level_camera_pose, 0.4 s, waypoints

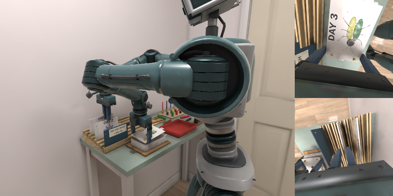R -217 309 886, 0 100 1, -74 0 68, 17. L -36 384 807, 1 99 11, 70 8 -71, 104. Base. Camera 452, 0 23 97, 100 1 0
R446577471500600501426500568017 L491596452501599511570508429104 B500500500

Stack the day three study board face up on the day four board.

R446580471500600501426500568000 L491599452501600501570500429110
